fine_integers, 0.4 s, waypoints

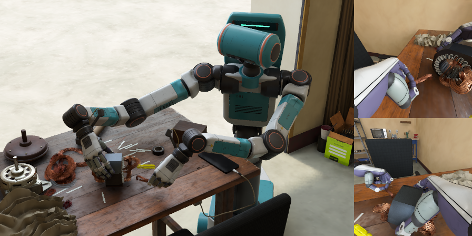R 615 -459 84, -14 60 -79, 97 23 0, 93, tips 17 -14 121, 22 104 119, 4 108 122, -12 109 117, -28 98 101. L 629 -313 34, -17 -58 -80, -97 22 5, 0, tips 18 -42 102, 19 -55 103, 7 -32 70, -8 -28 65, -17 -31 56. Camera 2107 51 1145, -86 -16 -49, -18 98 0
61547,-45861,8372,-15945,-20184,-5518,9310,1662,-1361,12147,2218,10419,11881,414,10793,12180,-1248,10879,11702,-2828,9759,10061,62919,-31334,3412,16150,-19980,4860,0,1788,-4225,10241,1934,-5507,10306,688,-3248,7006,-802,-2833,6464,-1695,-3089,5642

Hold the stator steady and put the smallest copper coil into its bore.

61780,-45696,8060,-15977,-20126,-5428,8965,1477,1939,12248,2049,8707,12287,419,9692,12379,-1189,10671,11789,-2830,9759,10073,60506,-34257,3828,18009,-17640,5454,0,1869,-4825,9927,2041,-4822,9846,685,-3208,7059,-822,-2831,6385,-1609,-3078,5758
